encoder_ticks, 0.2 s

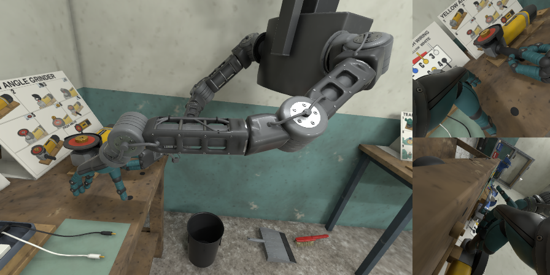R joints 42 16 -78 74 -52 -48 22, 667 -25 58, 89 -43 -12, 44 90 2, 17, tips 12 29 124, 24 59 125, 5 63 124, -10 42 57. L joints 58 15 -54 48 61 -51 -19, 721 113 53, 0 1 -100, -78 62 1, 96, tips 15 12 123, 21 -106 124, 4 -106 125, -13 -107 122. Torso joints 451. Base. Camera 679 575 427, -43 -80 -43, -90 43 10
2521,2231,1158,2884,1459,1505,2295,17,12,29,124,24,59,125,5,63,124,-10,42,57,2705,2220,1433,2594,2744,1465,1834,96,15,12,123,21,-106,124,4,-106,125,-13,-107,122,451,0,0,2048

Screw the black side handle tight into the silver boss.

2519,2231,1159,2887,1460,1497,2290,2,20,66,107,20,41,117,5,47,117,-11,42,56,2704,2220,1432,2594,2743,1465,1835,96,15,12,123,21,-106,124,4,-106,125,-13,-107,122,452,0,0,2048
